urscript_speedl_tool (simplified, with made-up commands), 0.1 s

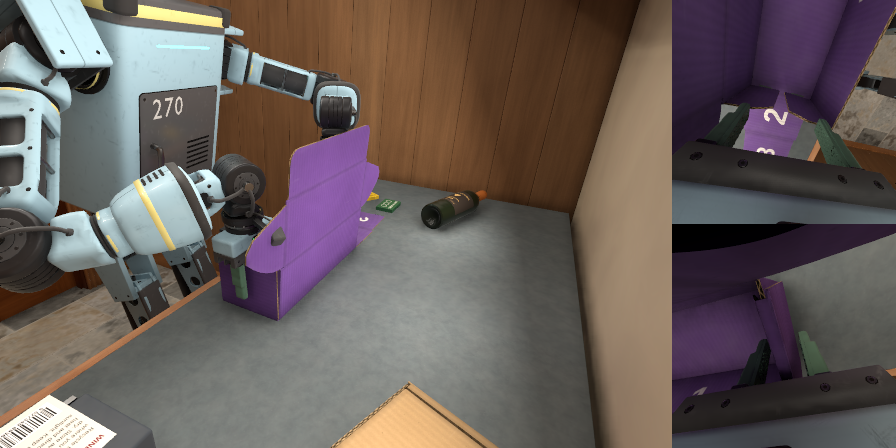R -146 399 605, 3 100 4, -47 5 -88, 39. L 3 331 897, 0 100 -1, -90 0 43, 87. Base. Camera 450, 1 41 91, 100 -3 0

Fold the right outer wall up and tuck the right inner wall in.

right: speedl(in_tool([0.003, 0.015, 0.007, 0.00, 0.00, 0.00]), a=5)
right: rq_move(200)
left: speedl(in_tool([0.000, 0.000, 0.000, 0.00, 0.00, 0.00]), a=5)
left: rq_move(54)
set_base([0.000, 0.000, 0.00])
